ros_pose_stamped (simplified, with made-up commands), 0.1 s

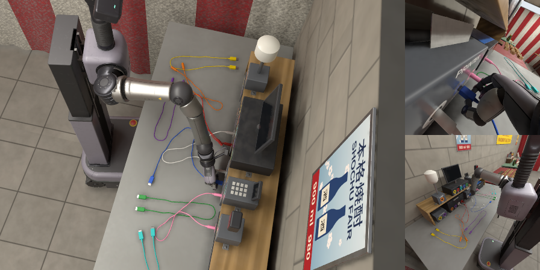R 516 -412 33, 39 -6 -92, -14 -99 1, 5, tips 15 26 91, 15 51 92, 5 38 53, -8 36 47. Base. Camera 324 -1004 1816, 6 42 -91, 100 0 7
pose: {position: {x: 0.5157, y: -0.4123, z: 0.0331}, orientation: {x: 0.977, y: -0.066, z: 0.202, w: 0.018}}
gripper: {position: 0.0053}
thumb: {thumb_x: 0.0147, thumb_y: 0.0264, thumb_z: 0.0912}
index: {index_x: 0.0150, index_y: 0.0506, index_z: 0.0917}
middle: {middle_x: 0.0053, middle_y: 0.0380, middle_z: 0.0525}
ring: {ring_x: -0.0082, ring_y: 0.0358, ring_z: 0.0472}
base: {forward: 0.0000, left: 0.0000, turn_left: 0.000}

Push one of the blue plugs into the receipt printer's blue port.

pose: {position: {x: 0.5208, y: -0.4122, z: 0.0352}, orientation: {x: 0.976, y: -0.068, z: 0.208, w: -0.010}}
gripper: {position: 0.0000}
thumb: {thumb_x: 0.0186, thumb_y: 0.0536, thumb_z: 0.0707}
index: {index_x: 0.0214, index_y: 0.0255, index_z: 0.0698}
middle: {middle_x: 0.0053, middle_y: 0.0373, middle_z: 0.0532}
ring: {ring_x: -0.0083, ring_y: 0.0357, ring_z: 0.0472}
